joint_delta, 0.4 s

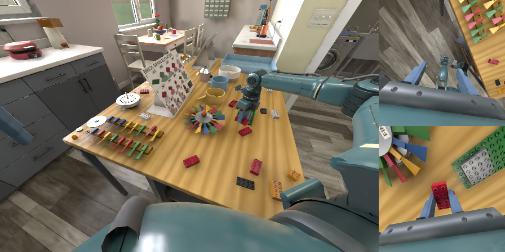R joints 91 66 -103 79 93 -79 -5, 484 -453 873, -1 1 -100, 31 -95 -1, 30. L joints 141 57 -113 116 121 -98 61, 356 247 1121, 1 2 -100, 10 -100 -2, 73. Torso joints 368. Base. Head -20 44. Camera 107 -28 1300, 68 -25 -69, -34 -94 0

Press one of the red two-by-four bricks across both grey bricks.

R480424509276534493178470 L501499501498502498499500 T499 B500500500 E501500
